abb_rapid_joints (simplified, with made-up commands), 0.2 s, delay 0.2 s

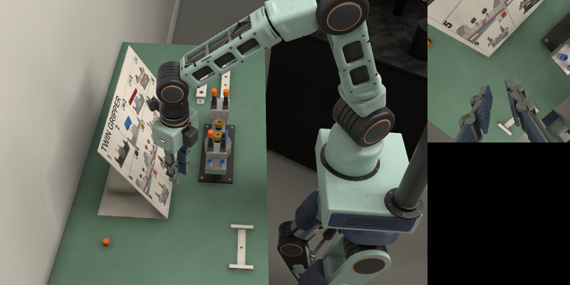R joints -30 18 -20 109 7 54 36, 458 95 207, 0 -1 -100, -49 -87 1, 24. Torso joints 418. Base. Camera 331 876 1144, 4 -69 -73, -100 -7 1
MoveAbsJ [-29.5,17.9,-19.7,109.4,6.6,54.3,36.5], v10, fine, tool0;
g_MoveTo 24.2;
Set_torso [417.7];
Set_base [0.0,0.0,0.0];

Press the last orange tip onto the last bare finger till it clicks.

MoveAbsJ [-29.4,32.3,-16.7,94.2,10.4,54.8,38.8], v400, fine, tool0;
g_MoveTo 32.0;
Set_base [-0.1,-0.3,0.0];
